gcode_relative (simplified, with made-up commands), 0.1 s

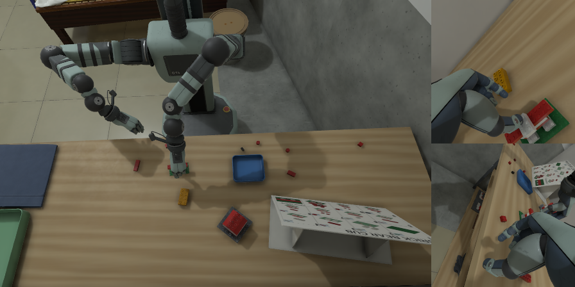R 376 -203 62, 2 5 -100, 36 93 5, 21, tips 13 16 104, 13 63 106, 5 37 62, -9 34 55. L 563 -25 62, -3 -8 -100, -99 -11 4, 20, tips 13 -17 104, 13 -62 105, 6 -37 62, -8 -34 56. Base. Camera 911 158 1037, -42 -3 -91, 2 100 -4

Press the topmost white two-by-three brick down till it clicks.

T1 G91 G1 X-0.3 Y0.2 Z0.2 A0.0 B0.0 C0.0 S20.9
T2 G91 G1 X-0.7 Y0.3 Z-3.8 A0.0 B0.0 C0.0 S20.6
